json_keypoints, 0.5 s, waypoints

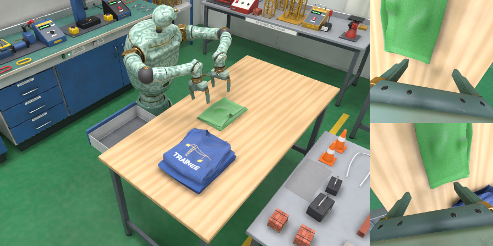R 562 -123 920, 21 -1 -98, 98 -2 21, 108. L 568 83 902, 14 -1 -99, -99 2 -14, 110. Base. Camera 1480 -1352 2033, -49 58 -65, 77 64 -1
{"right": {"points": [536.8, -122.2, 1037.4, 499.7, -121.4, 906.6, 624.6, -124.6, 933.6]}, "left": {"points": [552.0, 84.1, 1020.4, 504.1, 84.6, 892.6, 632.8, 82.1, 910.5]}, "base": [0.0, 0.0, 0.000]}

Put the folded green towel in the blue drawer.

{"right": {"points": [536.9, -122.4, 1037.3, 499.8, -121.5, 906.5, 624.7, -124.7, 933.5]}, "left": {"points": [552.0, 83.9, 1020.3, 504.1, 84.5, 892.5, 632.9, 81.9, 910.4]}, "base": [29.5, 16.0, -0.001]}
